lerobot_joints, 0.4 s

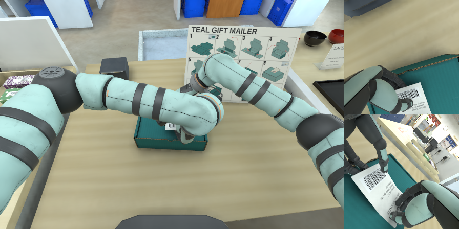R joints 64 35 -47 85 108 -82 -13, 517 -32 89, 0 0 -100, 5 100 0, 13, tips 14 27 104, 18 52 105, 4 52 105. L joints 90 21 -81 104 102 -115 -13, 432 -14 104, 76 35 -54, 47 28 84, 17, tips 12 -25 104, 18 -55 105, 3 -56 106. Torso joints 230. Base. Head 0 45. Camera 147 -1 546, 60 0 -80, 0 -100 0
{"right_j1.pos": 64.2, "right_j2.pos": 35.1, "right_j3.pos": -47.5, "right_j4.pos": 85.5, "right_j5.pos": 108.1, "right_j6.pos": -82.2, "right_j7.pos": -12.8, "right_grip.pos": 16, "right_thumb_x.pos": 14.3, "right_thumb_y.pos": 26.6, "right_thumb_z.pos": 104.4, "right_index_x.pos": 18.0, "right_index_y.pos": 52.3, "right_index_z.pos": 105.0, "right_middle_x.pos": 3.5, "right_middle_y.pos": 51.6, "right_middle_z.pos": 105.0, "left_j1.pos": 90.3, "left_j2.pos": 20.8, "left_j3.pos": -80.9, "left_j4.pos": 103.8, "left_j5.pos": 102.1, "left_j6.pos": -115.2, "left_j7.pos": -12.6, "left_grip.pos": 22, "left_thumb_x.pos": 12.2, "left_thumb_y.pos": -25.1, "left_thumb_z.pos": 104.5, "left_index_x.pos": 17.8, "left_index_y.pos": -54.7, "left_index_z.pos": 105.1, "left_middle_x.pos": 3.4, "left_middle_y.pos": -55.7, "left_middle_z.pos": 106.4, "t1.pos": 230.3, "forward.pos": 0.0, "left.pos": 0.0, "turn_left.pos": 0.0, "pan.pos": 0.0, "tilt.pos": 44.7}

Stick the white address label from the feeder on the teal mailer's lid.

{"right_j1.pos": 63.8, "right_j2.pos": 34.8, "right_j3.pos": -47.4, "right_j4.pos": 84.8, "right_j5.pos": 107.9, "right_j6.pos": -82.0, "right_j7.pos": -13.6, "right_grip.pos": 18, "right_thumb_x.pos": 11.1, "right_thumb_y.pos": 25.8, "right_thumb_z.pos": 104.2, "right_index_x.pos": 18.0, "right_index_y.pos": 52.4, "right_index_z.pos": 105.0, "right_middle_x.pos": 3.5, "right_middle_y.pos": 53.6, "right_middle_z.pos": 105.9, "left_j1.pos": 92.6, "left_j2.pos": 20.2, "left_j3.pos": -83.6, "left_j4.pos": 110.6, "left_j5.pos": 104.5, "left_j6.pos": -115.6, "left_j7.pos": -4.3, "left_grip.pos": 20, "left_thumb_x.pos": 12.3, "left_thumb_y.pos": -25.2, "left_thumb_z.pos": 104.5, "left_index_x.pos": 17.8, "left_index_y.pos": -54.0, "left_index_z.pos": 104.9, "left_middle_x.pos": 3.4, "left_middle_y.pos": -52.7, "left_middle_z.pos": 104.4, "t1.pos": 230.0, "forward.pos": 0.0, "left.pos": 0.0, "turn_left.pos": 0.0, "pan.pos": 0.0, "tilt.pos": 44.7}
